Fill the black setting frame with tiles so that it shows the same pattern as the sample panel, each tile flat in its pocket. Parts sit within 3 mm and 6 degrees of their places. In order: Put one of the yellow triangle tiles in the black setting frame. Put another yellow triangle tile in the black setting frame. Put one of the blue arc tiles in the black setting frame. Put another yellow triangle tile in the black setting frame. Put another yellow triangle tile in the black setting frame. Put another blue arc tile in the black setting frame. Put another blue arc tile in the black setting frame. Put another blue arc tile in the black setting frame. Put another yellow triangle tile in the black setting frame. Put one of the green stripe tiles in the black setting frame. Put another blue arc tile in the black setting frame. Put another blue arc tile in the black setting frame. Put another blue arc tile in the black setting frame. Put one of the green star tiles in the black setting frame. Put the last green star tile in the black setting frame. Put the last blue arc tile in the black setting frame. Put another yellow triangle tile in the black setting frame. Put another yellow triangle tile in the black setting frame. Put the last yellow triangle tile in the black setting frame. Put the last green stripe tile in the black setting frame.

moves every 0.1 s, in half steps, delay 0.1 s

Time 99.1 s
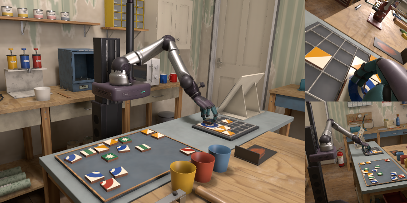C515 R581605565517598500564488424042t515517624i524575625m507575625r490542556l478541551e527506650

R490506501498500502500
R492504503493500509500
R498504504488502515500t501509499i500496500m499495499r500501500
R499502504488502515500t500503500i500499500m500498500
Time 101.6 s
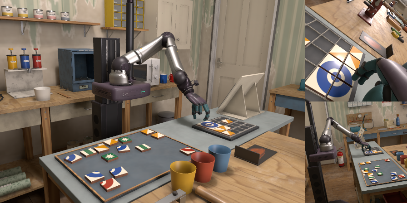C515 R564599554509599493565489424055t515512624i524581625m506582625r490541566l478539559e526501649

R347496404502502502500e553534416
R345496404502502502500e554530392
R345498406504502502500e551528369
R345498406504504502500e544526348
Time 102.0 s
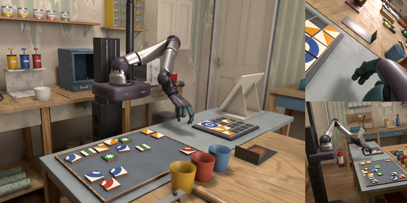C515 R541599539507600494564491424055t515512624i524581625m506582625r490541566l478539559e534507637

R345500406503504504500e532524333
R345500406e519524321
R343500405501502504500e504528313
R343498405501502504500e484526308
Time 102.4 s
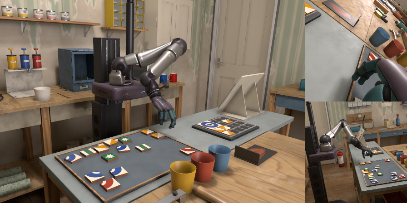C515 R517599524505600496563493422055t515512624i524581625m506582625r490541566l478539559e540511613

R345498406503504504500e466526310
R345500406e447524312
R345500406504504502500e434528320
R343500405e421530329
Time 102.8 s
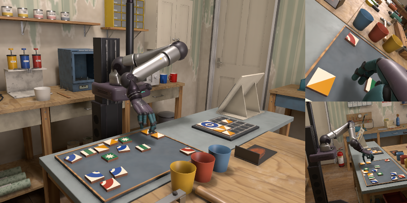C515 R494599509503600497562496421055t515512624i524581625m506582625r490541566l478539559e536515583

R343500405504502502500e406532339
R343500405502502502500e396530352
R346508408501502504500e390534367
R356514415e388538383
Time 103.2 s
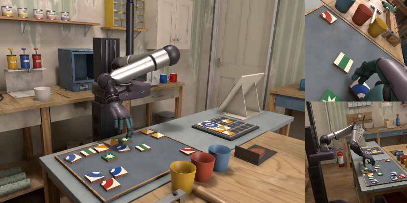C515 R470599493502600499561498421055t515512624i524581625m506582625r490541566l478539559e523520556

R386524433
R421528454
R457522476
hold
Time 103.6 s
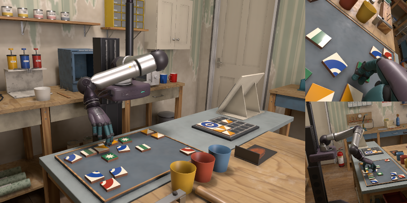C515 R453603482501600500561499421055t515512624i524581625m506582625r490541566l478539559e508525540

hold
hold
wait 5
R501500496
R501500492
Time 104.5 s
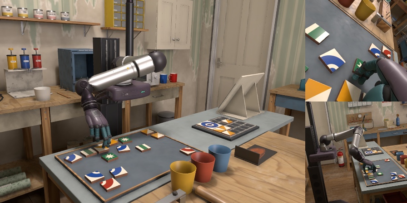C515 R451604482501600499561499420055t515512624i524581625m506582625r490541566l478539559e506526539

R501504492
R501506494
R501514496
R500520498t500501500i500499500
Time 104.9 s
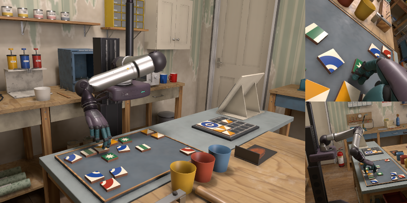C515 R451604480501600499561499420055t515512624i524581625m506582625r490541566l478539559e505527538

R500526500t500506500i499497500m500498500r500500499l500500499
R500524502t500504500i500495500m500496500r500499500l501500500
R500518502t500504500i500495500m500495500
Rt500504500i500495500m500495500r500500501l500500501
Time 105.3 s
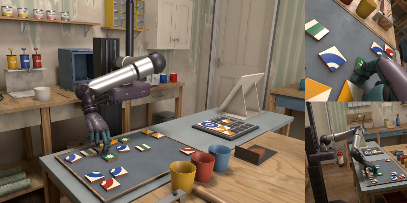C515 R452608480501600499561499420049t515516624i524579625m506580625r490540565l479539559e505528538

Ri500495500m500495500
Rt500499500i499500500m500495500
Rt500504500i500498500m500499500
Rt500509499i500496499m500499499r500500497l500500498
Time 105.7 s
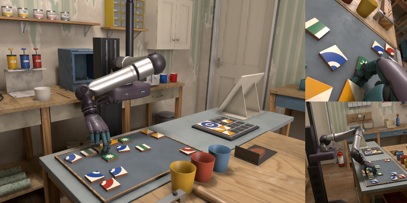C515 R452609480501600499561499420044t515516625i523575626m506575625r490540566l478539560e505529538

Rt501513498i500494499m500497499l501500497
R500500502m500496499r500500497
R500486502500498500500t501513498i499494499m500495499r500500497l501501497
R504468502r500500497
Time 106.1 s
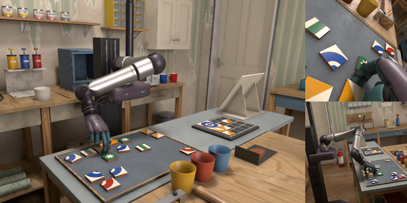C515 R452609480500600499561499420043t515517624i524575625m506575625r490540563l479540557e505529538

R521450509m500494499r500500497l500500498e520476519
R546442518500500500500r500500497l500500498e544468538
R586450533502500498500e571468561
R621466544m500495499r500501497l500501498e594468587
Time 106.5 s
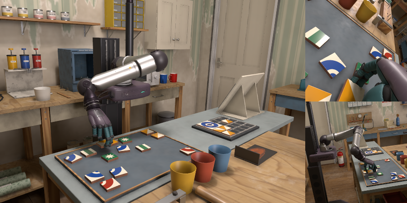C515 R455602481500600499561499421043t515517624i524575625m506575625r491540559l479540554e507526540

R648480553504498499500e603470606
R660490559504498499500e604474620
R666494562506498499500r499501499l500501498e598478632
R666498562506498499500e587480636
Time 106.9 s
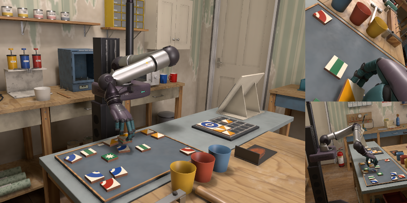C515 R478599489501600501562500421043t515517624i524575625m506575625r491541557l479541552e522521555

R666498562506498499500e575480639
R666498560506498497500r500502499e563484637
R668498562506498497500
R668500562506498497500
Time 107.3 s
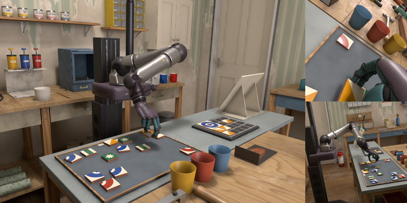C515 R504599499502600505562503422043t515517624i524575625m506575625r490543556l478542551e535518576

R668498560506498497500e530486629
R666498560506498499500e521490620
R666498560506498499500e516498611
R666498560506496499500e511498604
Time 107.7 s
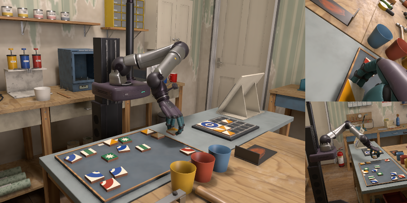C515 R530599509503600509563505423043t515517624i524575625m506575625r490543556l478542551e540515596

R666498560504498497500e505502589
R666498560504498497500e502506579
R666498560504498497500e501510569
R668498560506498497500e503516557
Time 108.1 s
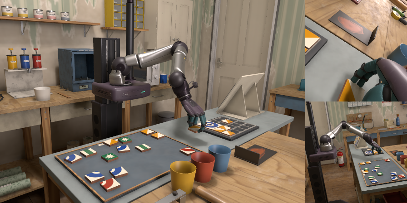C515 R557599518503599512564507424043t515517624i524575625m506575625r490543556l478542551e541515611

R668498560e504524547
R666498562504498499500e505530537
R666502560504498499500e506538529
R658506559
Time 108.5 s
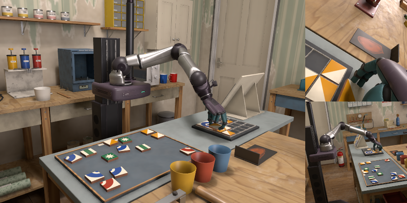C515 R583599528504599515565509425043t515517624i524575625m506575625r490543556l478542551e542518620

R633512549
R598516539502500498500
R557514523
hold
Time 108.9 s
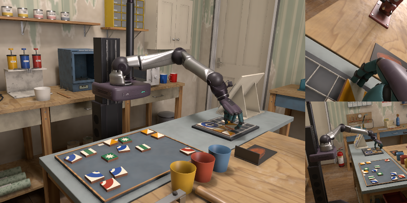C515 R603601535504599516566510425043t515517624i524575625m506575625r490543556l478542551e543525622

R508502503500500498500
hold
hold
hold
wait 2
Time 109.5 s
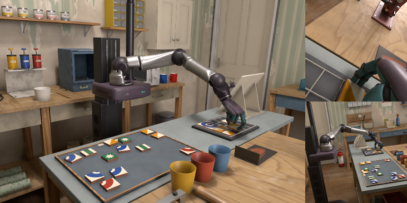C515 R606602536504599516566509425043t515517624i524575625m506575625r490543556l478542551e543526622

R496496499
R496496498
hold
hold
R496498499
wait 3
R500510500500500502500
R500522500498502502500
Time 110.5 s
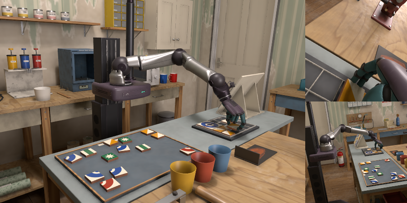C515 R606602536504599516566509425043t515517624i524575625m506575625r490543556l478542551e543526622

R500526500
R500520500
R498512498
R499506494500500502500
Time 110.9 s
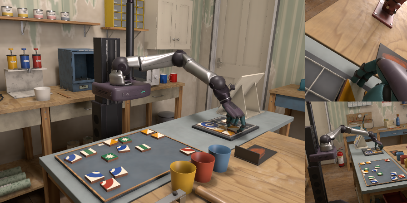C515 R606605536504599515565509425043t515517624i524575625m506575625r490543556l478542551e544528621

R499502496493500509500
R500502498488500515500t501509499i500495499m500496499
R502500502488500515500t500503500i500498500m500498500
Rt500499500i500501500m500501500
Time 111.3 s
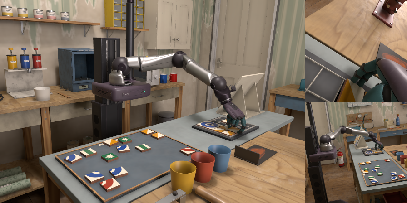C515 R606606535500599513565510424043t516517624i524575625m506575625r490543556l478542551e544530622

Rt500497500i500503500m500503500
Rt500495500i500505500m500505500
Rt500495500i500506500m500505500r500498504l500498504
Rt500495500r500499503l500499503
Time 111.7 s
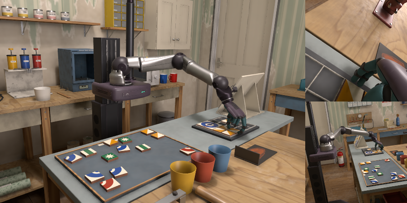C515 R606606535496599510564510424049t515514624i524578625m506578625r490543556l478542551e544532623

Ri500502500r500498507l501498505
Rt500499500r500499504l500499503
Rt500501500r500500504
Rt500502500r500500502l500500502
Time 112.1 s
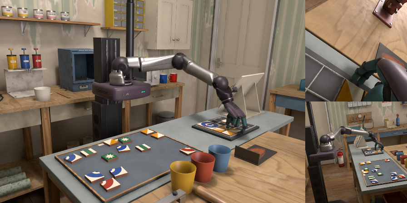C515 R606606535496599509564510424057t515510624i524582625m506582625r490541562l478539556e544532623

Rr500500502
Rr500500502l501500502
Rr500500502
Rr500499501l500500502
R498494500l500500501
R496482499
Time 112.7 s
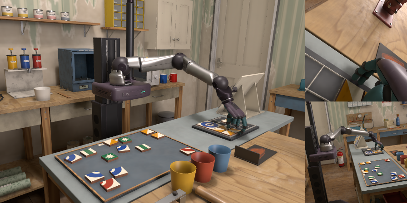C515 R606606535496599509564510424055t515511624i524582625m506582625r490540566l478539559e544532623

R490466497
R462456485
R425454470498500500500
R387466453
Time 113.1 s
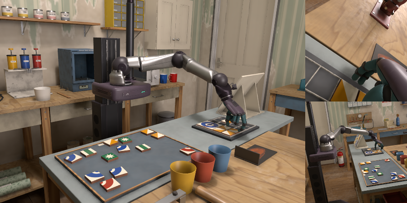C515 R604602534496599509564510424055t515512624i524582625m506582625r490540566l478539559e544530623

R358480442496502498500e493456489
R343492434
R335496431496502498500
R334498430496502499500e496466453
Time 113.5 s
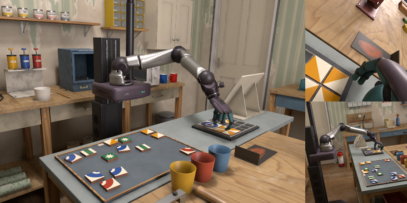C515 R583599524497600508564508423055t515512624i524582625m506582625r490540566l478539559e542522622

R334498430494504499500e497474445
R334498430494504499500e498484435
R334500430494504497500e497488425
R334500430e497494415
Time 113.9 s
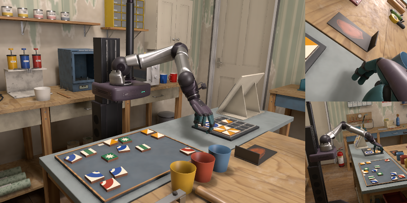C515 R558599513498600505562505422055t515512624i524582625m506582625r490540566l478539559e542517614

R334500430494504497500e492498402
R334498428e489502396
R334498430494504499500e480504385
R334498430e473506378
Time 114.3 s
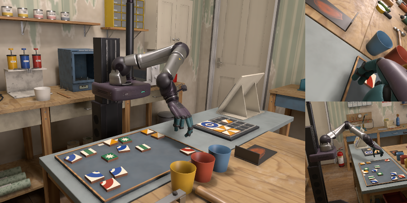C515 R532599502500600503561502421055t515512624i524582625m506582625r490540566l478539559e541516600

R334500430496502498500e464512368
R337508431496502498500e457520365
R347516436496502498500e448524368
R377524450e455524395
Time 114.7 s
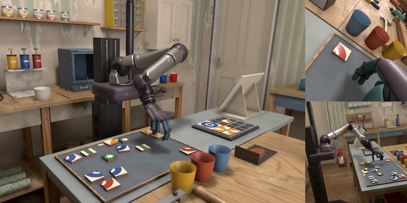C515 R507599490500600501560500420055t515512624i524582625m506582625r490540566l478539559e536518580

R414528467e465524425
R452522482
hold
hold
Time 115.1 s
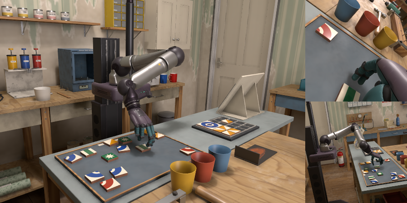C515 R494603484501600500560499420055t515512624i524582625m506582625r490540566l478539559e530521565

hold
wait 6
R498512502498502500500
R498526502t500501500i500499500m500499500
R498532502t500506500i500497500m500497500r500500499l500500499
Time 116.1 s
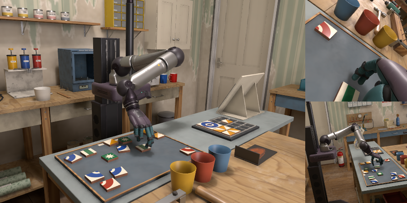C515 R494604484501600500559499419055t515512624i524582625m506582625r490540566l478539559e530522564

R498530502t500505500i500495500m500495500r500500501l501500500
R498520502t500505500i500495500m500495500r500500501
Rt500504500i500495500m500495500l500500501
R498504502500500502500t499500500i500495500m500498500
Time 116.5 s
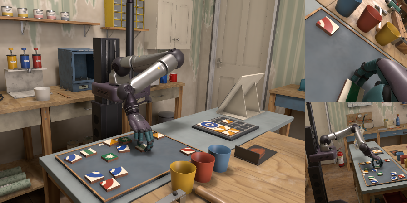C515 R494609484501600499559499419046t516516625i524577625m506577625r490540566l479539559e530525564

Rt500503500i500499500r500500499
Rt500508499i499498499m500497499r500500497l500500498
R498500502500500500500t500512498i499496499m500495498l501500497
R498486502r500500497
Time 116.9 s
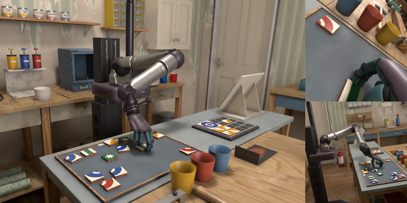C515 R494609484500600499559499419044t516517625i524576625m506576625r490540565l478539559e530525564

R502468502t500512498i500494499m500494499r500500497l501501497e505488511
R519450510r500500497
R542442521r500500497l500500498
R581452541500498498500r500500497l500500498
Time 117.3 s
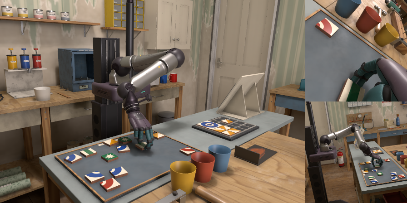C515 R494605485500600499559499419043t515518624i524575625m507576625r490540561l479540555e531523565

R614464555501498496500e541468604
R638480568501498494500r500501497l500501498e545476623
R652490576499498494500e541480634
R655496578499496492500e534486631
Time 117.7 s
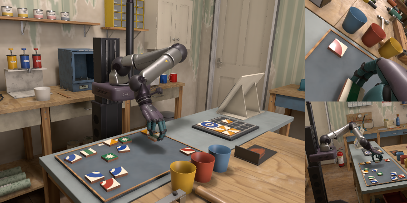C515 R509599492502600499559498420043t515518624i524575625m507576625r490540558l479540553e536518580

R659498579501496492500r499501499l500501498e524486628
R657498579501496492500e517488623
R657498579501496492500e509488616
R657498579501496492500t501511498r500502499e502490607
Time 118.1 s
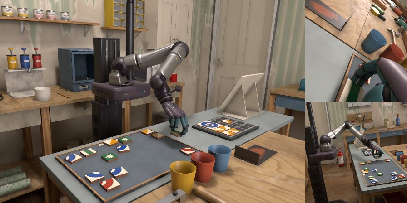C515 R534599504506600499561496421042t515518624i524575625m507576625r490541556l478542551e541515600

R657498579501496490500e498492596
R657498579499496490500e495494588
R657498579499496490500e492494578
R659498579499496492500e491496569
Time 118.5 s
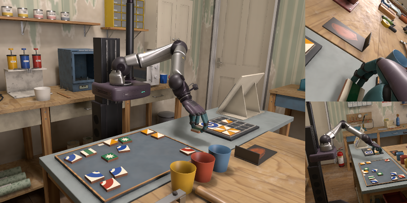C515 R559599516510600500562494422043t515518624i524575625m507575625r490543556l478542550e541514616

R657498579499496492500e493502558
R659498579501496492500e494506550
R657498579501496492500e497514540
R657500579501496492500e500520530
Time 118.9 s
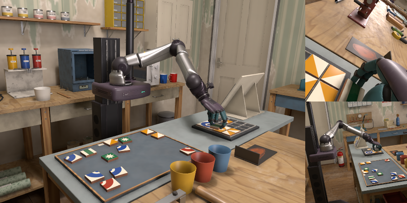C515 R584599529514599500563491423043t515518624i524575625m507575625r490543556l478542550e539513626

R652504576e505532525
R625512562499498494500e508538517
R593516548e509540511
R555512527
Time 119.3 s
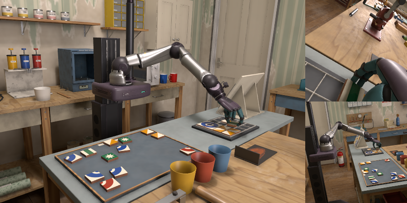C515 R608600541517599501565490424043t515518624i524575625m507575625r490543556l478542550e540517630

R526506515
hold
hold
hold
